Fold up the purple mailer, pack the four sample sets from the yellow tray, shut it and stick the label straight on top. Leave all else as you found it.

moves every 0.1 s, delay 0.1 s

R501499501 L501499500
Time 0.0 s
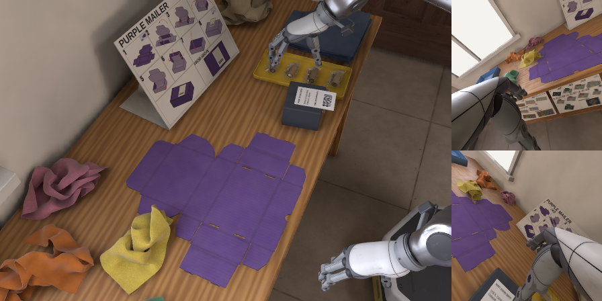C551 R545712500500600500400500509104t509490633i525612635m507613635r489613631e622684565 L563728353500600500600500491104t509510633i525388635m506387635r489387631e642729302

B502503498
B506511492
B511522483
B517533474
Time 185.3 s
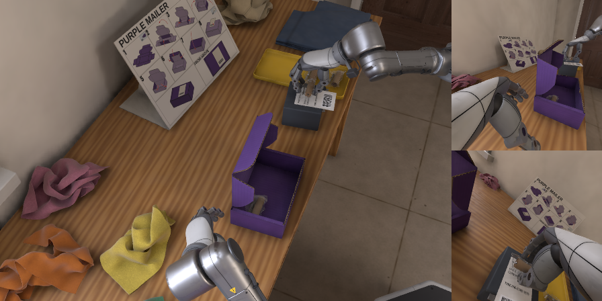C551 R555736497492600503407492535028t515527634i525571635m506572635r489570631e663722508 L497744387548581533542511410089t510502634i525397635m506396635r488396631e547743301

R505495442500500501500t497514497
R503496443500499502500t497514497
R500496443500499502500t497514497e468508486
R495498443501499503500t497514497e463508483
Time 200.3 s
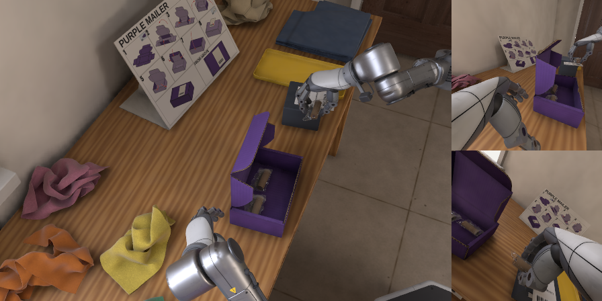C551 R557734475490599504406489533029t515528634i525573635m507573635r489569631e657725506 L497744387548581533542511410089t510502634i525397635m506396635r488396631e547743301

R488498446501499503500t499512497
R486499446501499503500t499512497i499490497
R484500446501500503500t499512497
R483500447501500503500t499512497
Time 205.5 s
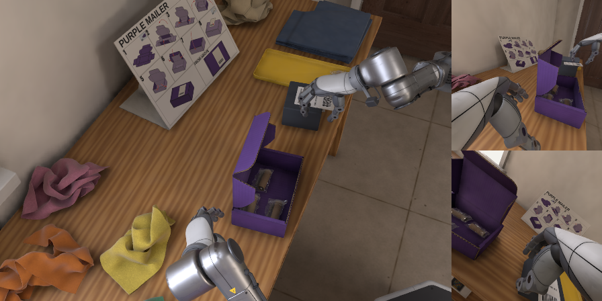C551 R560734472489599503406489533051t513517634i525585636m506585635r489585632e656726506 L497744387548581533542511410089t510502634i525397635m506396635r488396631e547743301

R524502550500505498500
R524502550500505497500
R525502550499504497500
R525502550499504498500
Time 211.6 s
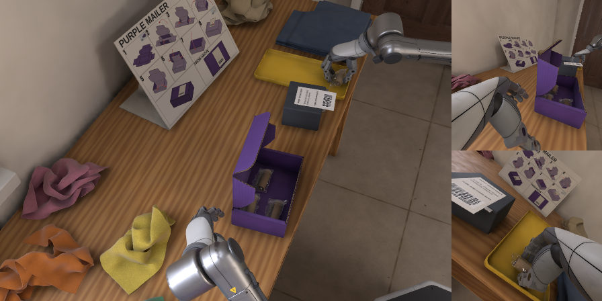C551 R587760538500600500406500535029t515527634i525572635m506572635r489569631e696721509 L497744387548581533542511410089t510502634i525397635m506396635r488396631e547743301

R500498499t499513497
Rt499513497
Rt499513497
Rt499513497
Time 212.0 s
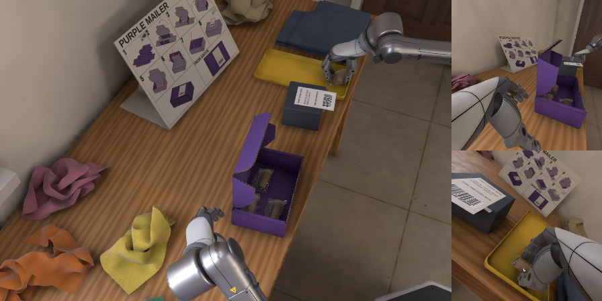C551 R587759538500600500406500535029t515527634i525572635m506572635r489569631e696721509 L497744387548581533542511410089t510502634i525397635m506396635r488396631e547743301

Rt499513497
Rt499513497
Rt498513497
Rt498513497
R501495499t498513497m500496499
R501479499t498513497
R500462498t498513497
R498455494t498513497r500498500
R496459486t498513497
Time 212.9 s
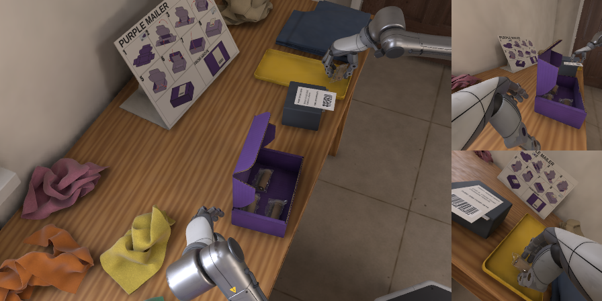C551 R587752537500600500406500535029t515527634i525572635m506572635r489568631e696717510 L497744387548581533542511410089t510502634i525397635m506396635r488396631e547743301

R490470473500499501500t498513497
R484481461501499502500t498513497
R481491451501499502500t498513497
R479493447500499503500t498513497
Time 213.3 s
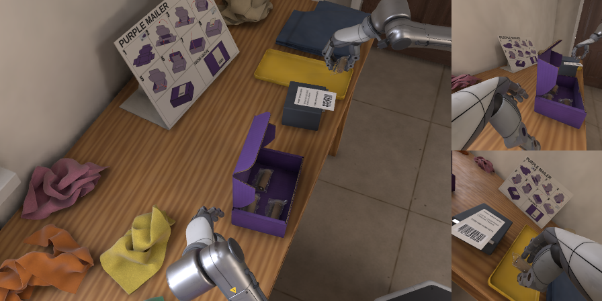C551 R583740528499600501406498534029t515527634i525572635m506572635r489568632e693713512 L497744387548581533542511410089t510502634i525397635m506396635r488396631e547743301

R478493446500499503500t498513497m500496498
R478493446500499503500t498513497
R478494446501499502500t497513497
R479494446501499502500t497513497
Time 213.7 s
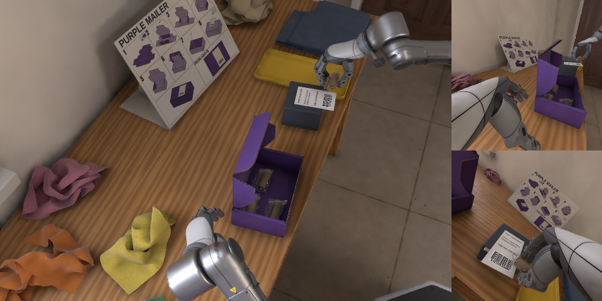C551 R573737507495600502406494533029t515527634i525572635m507571635r489568632e683718511 L497744387548581533542511410089t510502634i525397635m506396635r488396631e547743301

R479494446500498503500t497513497
R479494446500498503500t497513497
R478494446t497513497
R478494445501499502500t497513497
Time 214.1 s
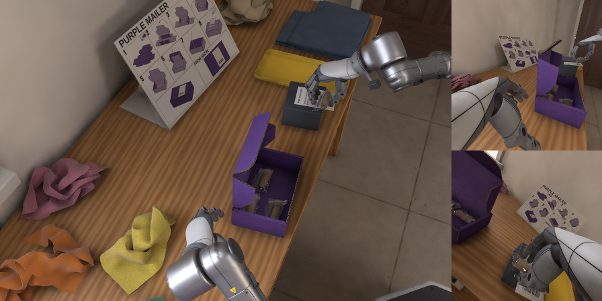C551 R564735485491600503405491531029t515527634i525572635m507571634r489568632e667724508 L497744387548581533542511410089t510502634i525397635m506396635r488396631e547743301

R479495446501499503500t497513497
R481497445501499504500t497513497
R482498445501499505500t497513497
R482500445501499505500t497513497
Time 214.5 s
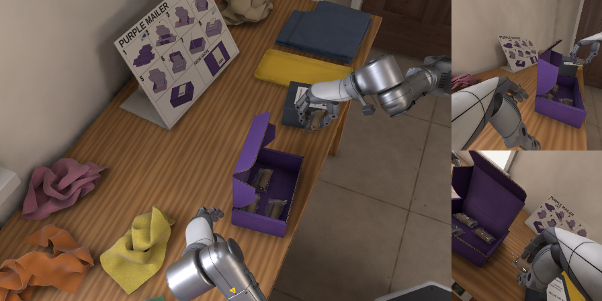C551 R554734463487599504406487530029t515527634i525572635m507571634r489568632e647728502 L497744387548581533542511410089t510502634i525397635m506396635r488396631e547743301

R482502445501500505500t497513497
R481503448501500505500t497513497
R476509458501500504500t497513497e467507473
R471517471501499503500t497512497e477506478
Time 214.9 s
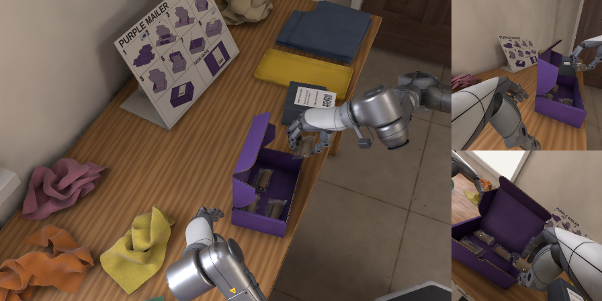C551 R546734441481598506407480530029t515527634i525572635m507571634r489568632e630733490 L497744387548581533542511410089t510502634i525397635m506396635r488396631e547743301

R471525486499499499500t497512497e486506483
R475529496498500495500t497513497e491506487
R484531501496500489500t496513497
R493531502495500485500t496513497
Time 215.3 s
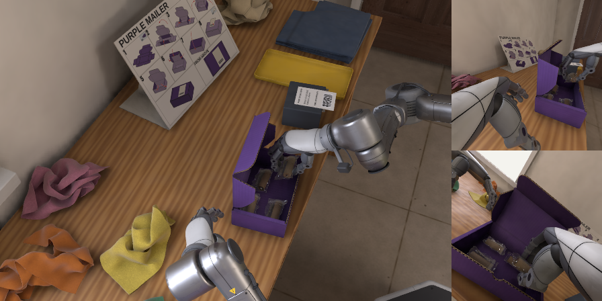C551 R534744433483598506406482530029t515527634i525572635m507571634r489568632e622735483 L497744387548581533542511410089t510502634i525397635m506396635r488396631e547743301

R498529502494500483500t496513497
R500525502495500484500t496513497
R500515501496500490500t496512497
R501505501t496513497
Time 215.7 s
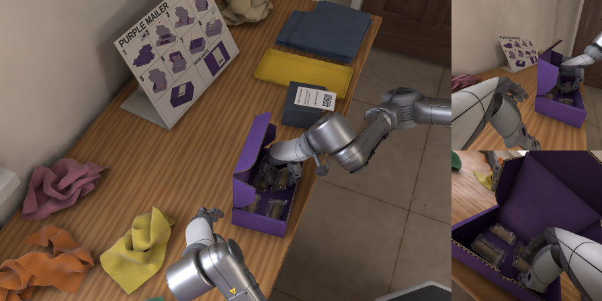C551 R533756433505600499405505530029t515527634i525572635m507571634r489568632e619736479 L497744387548581533542511410089t510502634i525397635m506396635r488396631e547743301

R502500501500500500500t496513497
Rt496513497
Rt496513497
Rt497509498i500494499m500498499r500499500 L502501502t500501500i500498500m500499500r500498500
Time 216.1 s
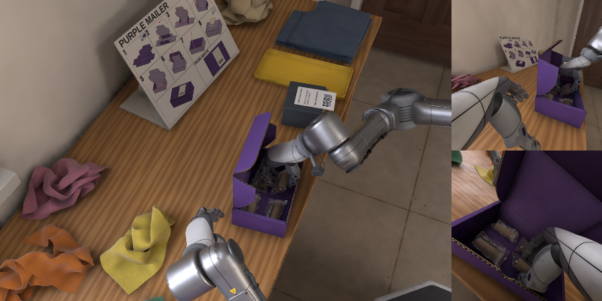C551 R533757433508600498405508530029t515527634i525572635m507571634r489568632e619736479 L497744386548581533542511410089t510502634i525397635m506396635r488396631e547743301

Rt499503500i500498500m500499500 L504509510500498500500t499504500i500495500m500495500r500495500
Rt500499500i499500500m500501500r500501500 L506518520500496500500t499507499i500493500m500492500r500492500
Ri500501500 L509520532t499506499i499496500m500493500r500493500
Rt500499500m500501500r500501500 L510516539i500497500
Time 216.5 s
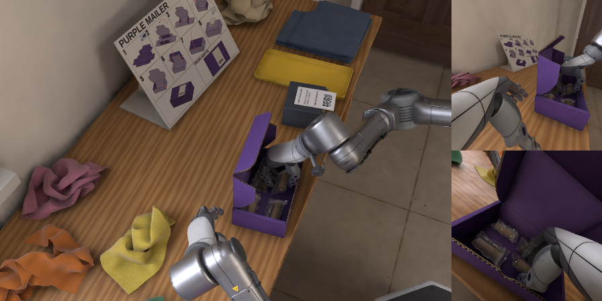C551 R533757433508600498405508530030t514525634i525573636m507571634r489569632e619736479 L498748390548581534544511411099t509506633i525391635m506391635r488391632e548746302

Ri500501500m500502500r500501500 L512512543i500498500
Rt500497499i500502499m500504500r500503500 L512511540t500501500
L509507526
Rt499497500m500504501
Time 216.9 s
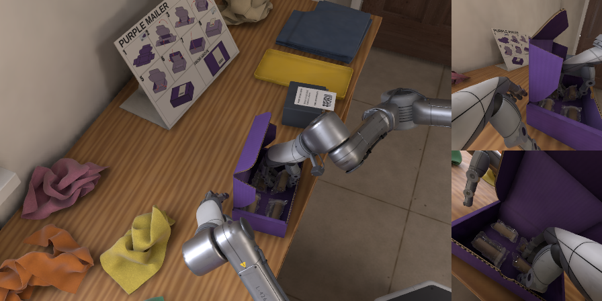C551 R533757434508600498405508530032t514525634i525574635m507573634r489570632e619736479 L502754406548581534545511411104t509510633i525388635m506388635r488387632e550749312

hold
Rt499497501
L501499500
hold
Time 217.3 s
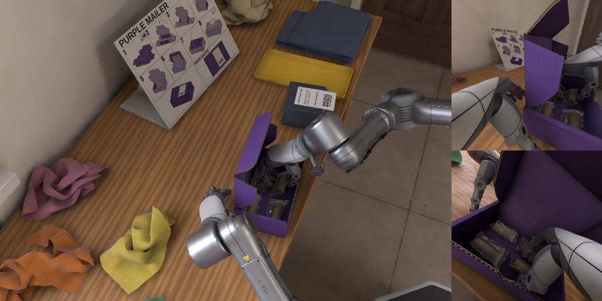C551 R533757434508600498405508530036t514523634i525576635m507575634r489572632e619736479 L503755409547581534545511411104t509510633i525389635m506387635r488387632e550749314

Rt500498500
R501498500500500501500
R502488499502500507500
R503477499504500514500
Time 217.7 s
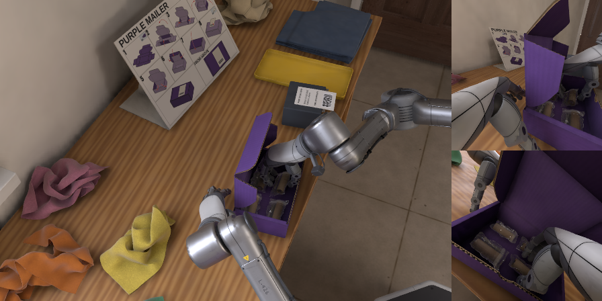C551 R533757434507600498405507530038t514521634i525576635m507576635r489572632e619736479 L503755409547581534545511412104t509510633i525389635m506387635r488387632e550749314

R504469499505500518500t500500499m500499500
R505468499505500518500t500498500i500503501m500501500r500502500e507497509
R512469500504500514500i500505501m500504500r500507500
R520469499503500509500t500500501i500504500r500509499
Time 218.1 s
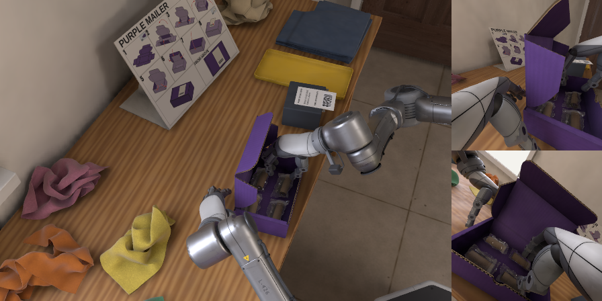C551 R533745434483598505406483530041t514520634i525577636m507577635r489574632e622736482 L503755409547581534545511412104t509510633i525389635m506387635r488387632e550749314

R526467495t500498500i500506500m500506500r500510499
R525464489499500500500t499496500i500506500m500506501r500508500
R515462479496500498500
R502461471494500497500e469471488 L501499500
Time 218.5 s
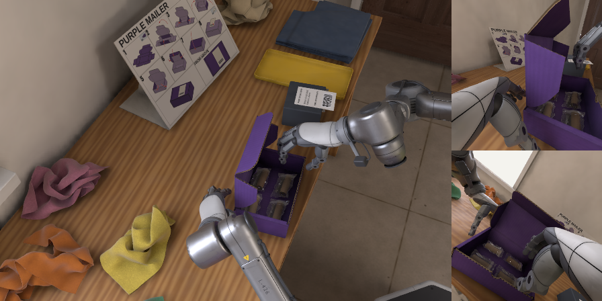C551 R542732431478597505407478530052t513517634i525585636m507585635r489586631e622733484 L503755409547581534545511412104t509510633i525389635m506387635r488387632e550749314

R490459472495500496500m500501500e467449497
R482457478496499496500e471433503
R476455486497499496500e477427504
R471454492498500497500e481432499
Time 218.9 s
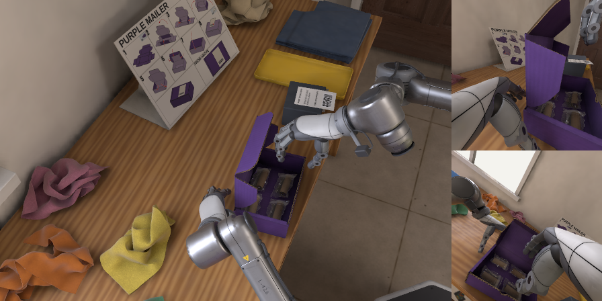C551 R537716420483599499406484531054t513515634i525586636m507586636r489587632e610715482 L503755409547581534545511412104t509510633i525389635m506387635r488387632e550749314

R467456496498500497500e483449491
R464462498498500497500e483464484
R459475503498499494500
R454488509497499492500
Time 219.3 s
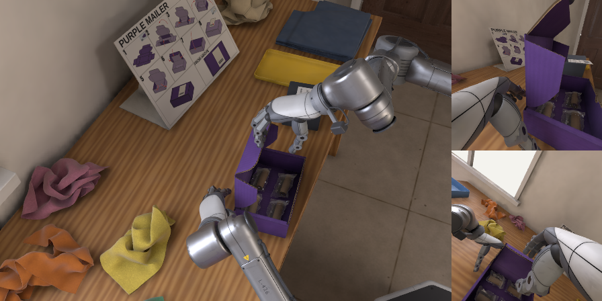C551 R523700419489599497405491531054t513515634i525586636m507586636r489587632e602692479 L503755409547581534545511412104t509510633i525389635m506387635r488387632e550749314

R449500514496499490500
R451505516496499490500
R468504511498500494500
R489501505
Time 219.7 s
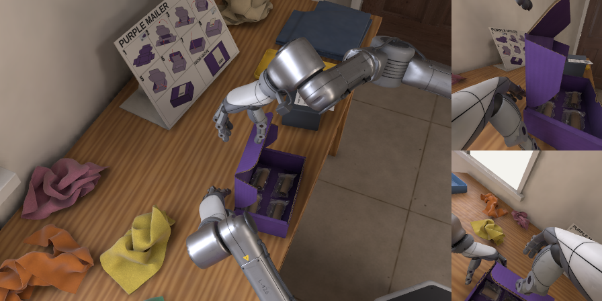C551 R504700424505599491405508530054t513515634i525586636m507586636r489587632e594685468 L503755409547581534545511412104t509510633i525389635m506387635r488387632e550749314

hold
hold
R501500501
hold
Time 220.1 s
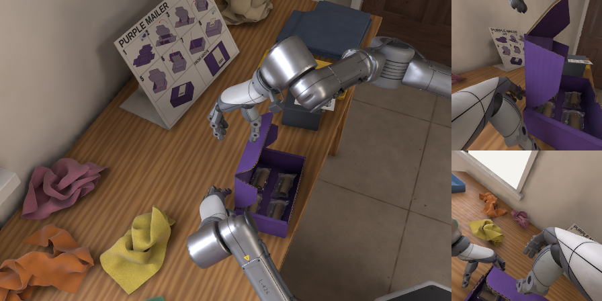C551 R503700424505600492405507530054t513515634i525586636m507586636r489587632e593684467 L503755409547581534545511412104t509510633i525389635m506387635r488387632e550749314

R500500501 L501499501
hold
hold
hold
R506511501 L505499500
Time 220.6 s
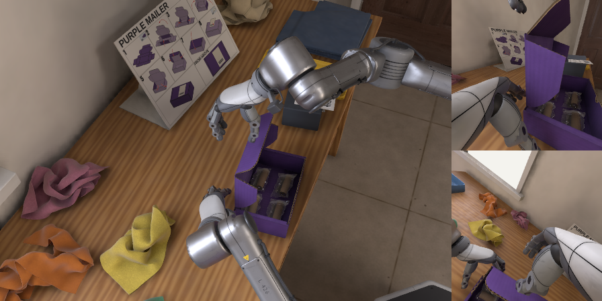C551 R503700425504600492405507530054t513515634i525586636m507586636r489587632e593684467 L503755409547581534545511412104t509510633i525389635m506387635r488387632e550749314

R510522500 L509499499
R518524498 L511499499
R524517495 L511499498
R529513493 L511499498500501500500
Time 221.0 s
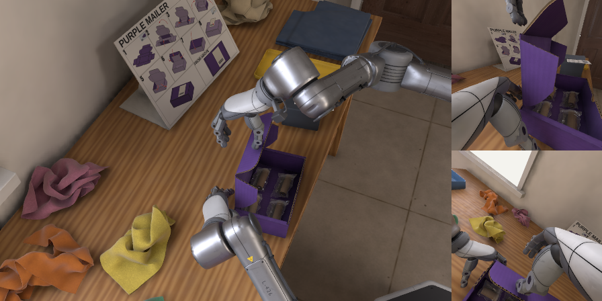C551 R506707424504600492405506530054t513516634i525586636m507586636r489587632e595690470 L506755409547581535545511412104t509510633i525389635m506387635r488387632e551751313

R529512492e509513512 L510499498
R528514492e508513510 L507499499
R527518492e508515509
R526520492
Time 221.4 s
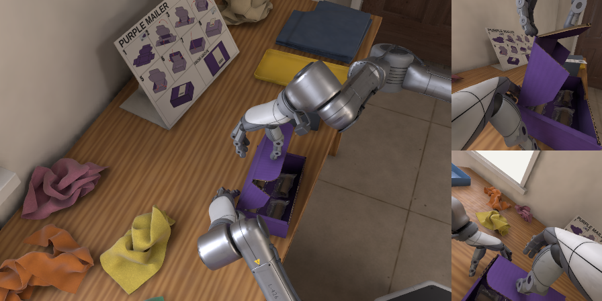C551 R517713421504600492405506530053t513517634i525586636m507586636r489587632e599696475 L509755408547581534545511411104t509510633i525389635m506387635r488387632e553752311

R524521493t500498500
R522523494
R520525494
R516525495500501501500
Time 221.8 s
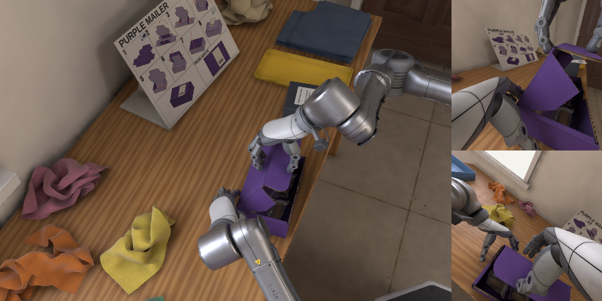C551 R527721418504600492405506530054t513516634i525586636m507586636r489587632e603703478 L509755408548581534545511411104t509510633i525389635m506387635r488387632e553752311

R512522497501501504500
R506519499503501510500
R500517501504501514500
R495514503503500510500t500503500i500499500r500499500
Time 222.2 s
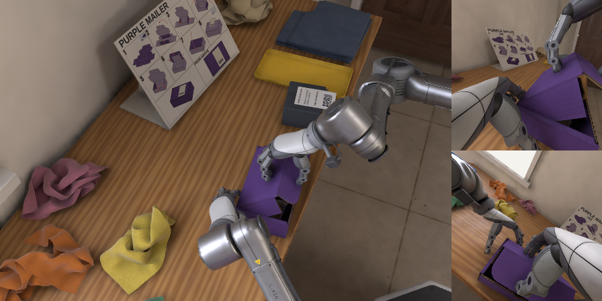C551 R531730416497600494405499531058t512512634i525586636m507587636r489587632e606710480 L509755408548581534545511411104t509510633i525389635m506387635r488387632e553752311

R491512504t501510499i500496499m500498499r500496500
R489510504500500499500t501510499r500494500
R489510503499500497500t501509500
R493509503499500499500t500508499r500499500
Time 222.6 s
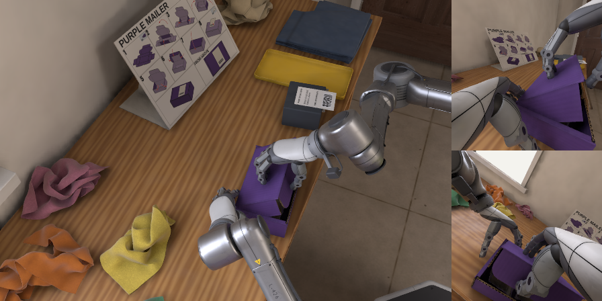C551 R528735417489599496405491531055t512513634i525583635m507586635r489583632e608714480 L509755408548581534545511411104t509510633i525388635m506387635r488387632e553752311

R497509502500500502500t500508500 Li501499499
R502508500501501505500t500508500r500499500e505506503
R505508499502501507500t500507500
R507508499503501508500t500506500i500501501
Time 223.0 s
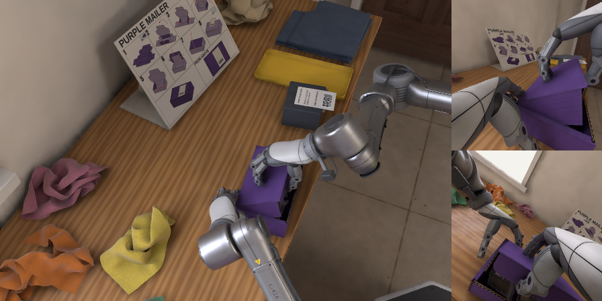C551 R526737418488599497405490531054t513514634i525582635m507586634r489582632e609716480 L509755408548581534545511411104t509510633i525388635m506388635r488387632e553752311

R509508498502501508500t500504500i500502501m499500501 Li501497499
R510508497501501506500t500503500r500499499
R511508497501501504500t500502500m500499500
R510506498501500500500t500502500r500498500
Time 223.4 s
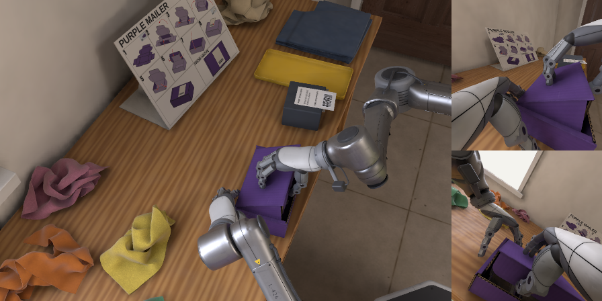C551 R529740417476597500408477532058t512513634i525585636m507589636r489585632e612720481 L509755408548581534545511411104t509510633i525388635m506387635r488387632e553752311

R508504499500500497500t500502500m501498500r500499501 Li500499499
R506502500499500495500t500502500r500500501
R506501500499500495500t500502500i500499500m500498500
R505502500499500495500t500502500m500498499r500500499 Li500497499
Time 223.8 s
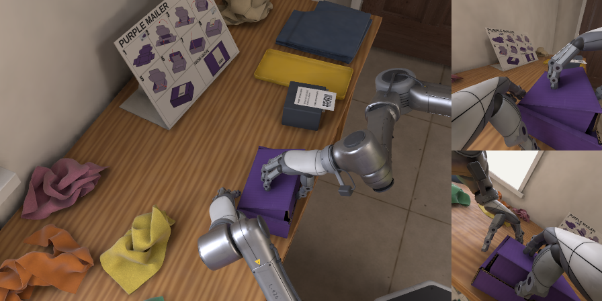C551 R532742416477597501408478531063t512510634i525586636m508591636r489586632e612722481 L509755408548581534545511411104t509510633i525391636m506387635r488387632e553752311

R504503500499500495500t500499500i500502500m499500499r500502499
R503506500t500497499i500504499m499501499r500504500
R502509500500500497500t500498500m499501500r500503500
R502511500500500497500t500499500 Li500497499
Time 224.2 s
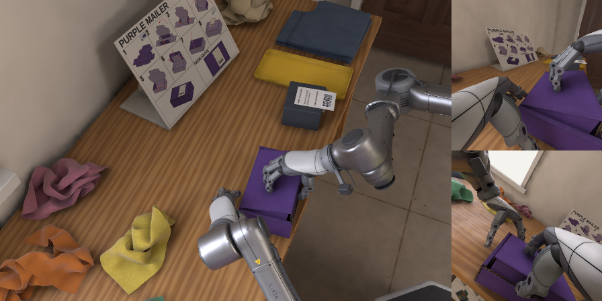C551 R534743416482598500407483531065t512510634i525588635m507593635r489588632e612721481 L509755408548581534545511411104t509510633i525391636m506387635r488387632e553752311

R501511500499500497500
R501507501i500499501
hold
Ri500499500
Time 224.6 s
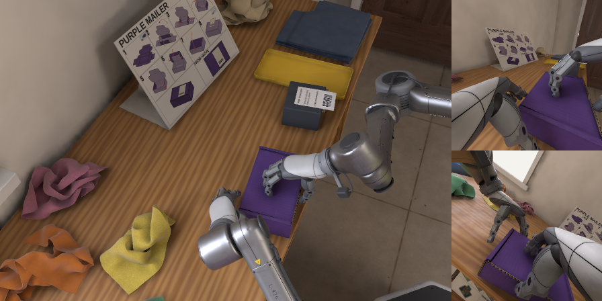C551 R534746416485599499406485531067t512509634i525590635m507594634r489590631e613723481 L509755408548581534545511411104t509510633i525390636m506387635r488387632e553752311

hold
R500499501t500501500i499499500m499498501r499498500 L499498498t501495501i500499500m500502500r500501500
R502486503t501505500i499495500m499495501r499495500e497489503 L489490488t501491501i500503500m500505500r500505500
R505472507500500500500t501508500i500492500m500492501r500492500 L479480475t502489501i500507500m500508500r500508500
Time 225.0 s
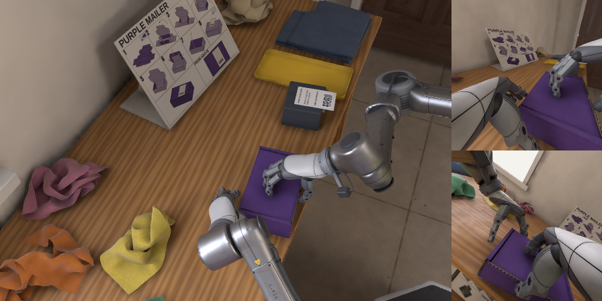C551 R534746416485599499406486531065t512509634i525588635m507593635r489588631e613723481 L509755407548581534544511411102t509507633i525390636m506389635r488388632e553752311

R514472520501500504500t502510500i500490500m500490500r500490500 L484469466t501495500i500509500m500510500r500510500
R522483530503500506500t502510500i500494500m500490500r500495500e526493528 L495466465t501496500i500503500m500505500r500504500
R519493524502500505500t502510500i500495500m500489500r500495500e523484528 L502477478i500504500m500505500r500504500
R509497511t501503500i500496500m500495500r500496500e509470519 L502490492t500494500i500502500m500501500r500503500
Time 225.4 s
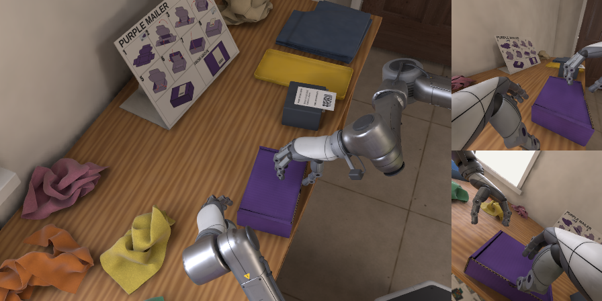C551 R540737425479598502407480531042t514521634i525578635m506580636r489579632e617718488 L503743394547581535545512411084t511498634i525398636m506398635r488397632e548747304

Rt501503500m500496500e500462512 Lt501482500i500509500m500505500
R501500501t500504499i500498499m500498499e499462509 L500499499t500499500i500500499m500502500
R512497515501500503500t500499500i501500500m500499500e516473518 L502492493t500501500i500502500m500505500r500504500
R525496533502499506500t499500500i500501500e538487529 L504483486500501501500t500502500i500503500m500505500r500504500
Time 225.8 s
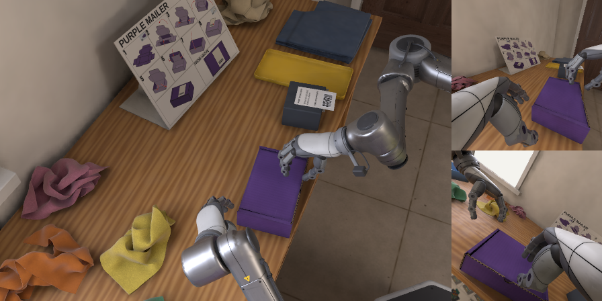C551 R541737426478598502407478531032t515526634i525574635m506575635r489575631e620705494 L503742394548581534545511411071t512490634i525403635m506402635r488400632e548746303

R534495545503499508500t501512498i499494499m500496499e555497535 L506479489498506505500i500505500m500505500r500504500
R535495548503499509500t500501500i500501500m500499500e563500533 L508481497495512510500t500501500i500499500m500501500r500505500
R534495548504499509500t500498500i500501500m500501500e567499529 L508485507493516513500t500490499i500505500m500503500
R534496547504500509500t499495501i500503501e569496524 L509488513493517514500t500501500i500501500m500501500r501500500
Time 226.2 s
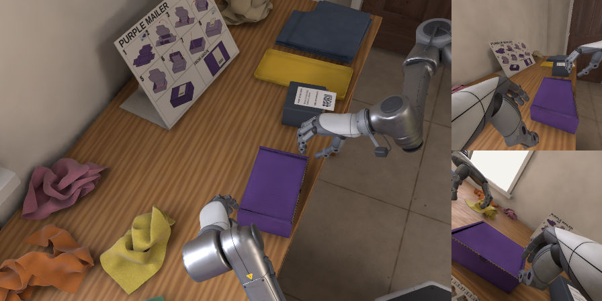C551 R554735444467594506410466528027t515530633i525573635m506573635r489575631e639701507 L505735390543587526534511407068t512490634i525406636m506407635r488407632e545741301

R534496546503500509500e573490520 L510491517493517514500t500497500i500502500m500502500r500501500
R533496546503499509500e571460516 L510493518493517514500t499504500m501500500
R534496547504499509500e571451508 L509494519493517514500r500501500
R534495547503500509500e571460501 L509495518493517514500m500499500
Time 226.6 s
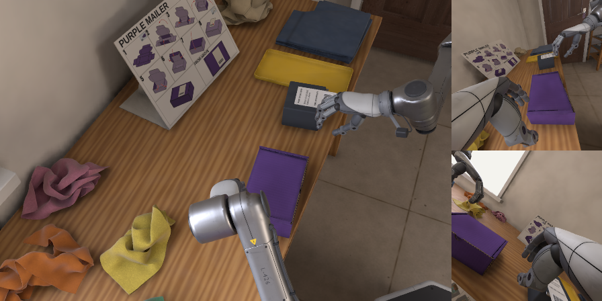C551 R567733463455588511415453525032t515527634i525575635m506575635r489575631e669694515 L508733396529595508508506401063t512488634i525409636m507409635r489408632e540733308

R534496547503500509500 L509495517493516514500
R533496547503499509500 L509495517493516514500
R533496547503499509500 L509495517493517514500
R532496545503499509500 L509495516494516514500
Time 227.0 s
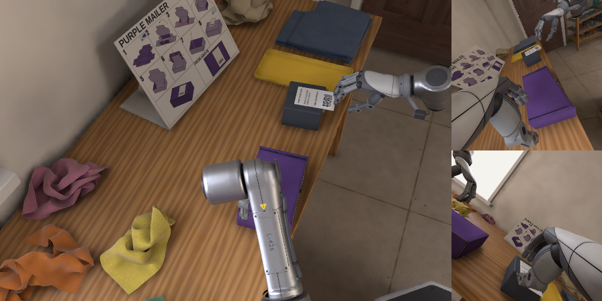C551 R580731482443581515422442522032t515527634i524575635m506575635r489575631e698680513 L510731403509599494484495401065t512490634i525409636m506408635r489408632e536726316

R523498531502500506500 L506497510496511510500
R510499513501500502500 L503498504
L500499499500501501500
hold
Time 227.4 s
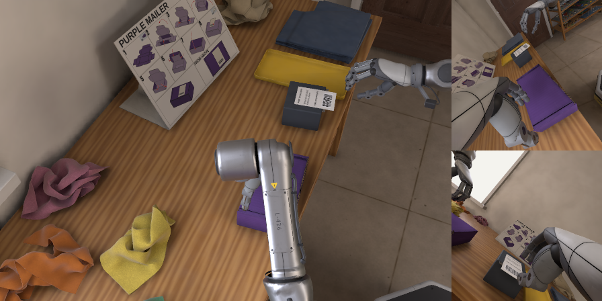C551 R588731493438577517426436520032t515527634i524575635m506575635r489575631e711671508 L512730407497599488473488405065t512490634i525409636m506408635r489408632e535722322

L501500499
hold
R501498499
R502498499 L502499498
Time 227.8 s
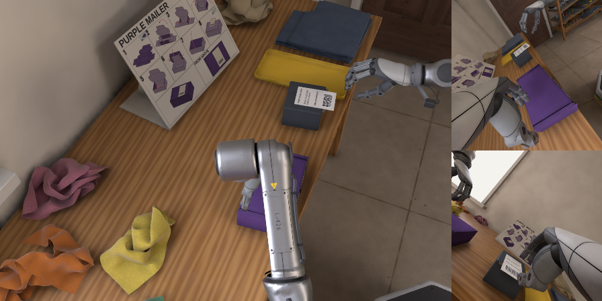C551 R588730493438577517426436520032t515527634i524575635m506575635r489575631e712671507 L512730407496599488473488405065t512490634i525409636m506408635r489408632e535722322

hold
R501498498 L501499498
hold
hold
R494511502
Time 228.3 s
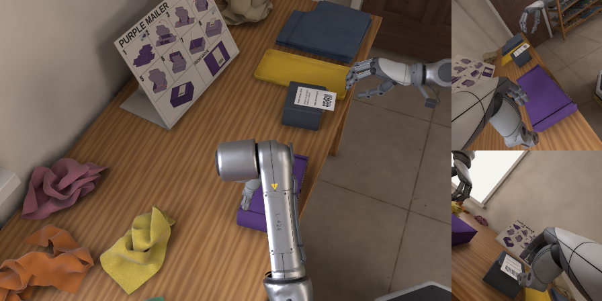C551 R588730493438577517426436520032t515527634i524575635m506575635r489575631e712671507 L512730407496599488473488405065t512490634i525409636m506408635r489408632e535722321

R489523505
R486528506500499500500
R486525506e481523508
R485517505
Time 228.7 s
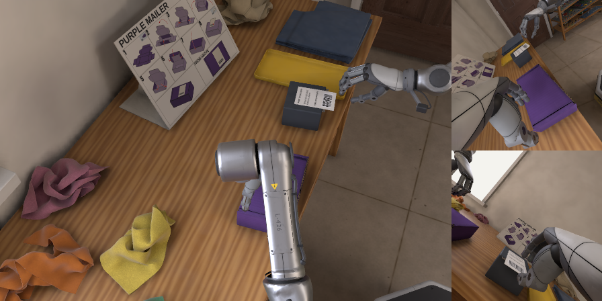C551 R584738495438577516426436520032t515527634i524575635m506575635r489575631e708678510 L512730407497599488473488405065t512490634i525409636m506408635r489408632e535722321

R484510504
R484505503
R485503503
R490501501
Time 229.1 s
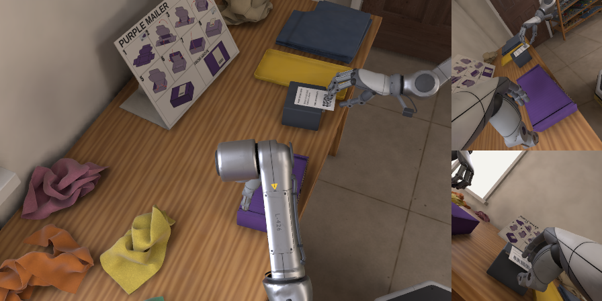C551 R578743497438577516426436519032t515527634i524575635m506575635r489575631e702684512 L512730407496599488473488405065t512490634i525409636m506408635r489408632e535722321

hold
hold
Rt500502500i500498500m500499500r500498500
R501498499t501505500i500495500m500495500r500495500
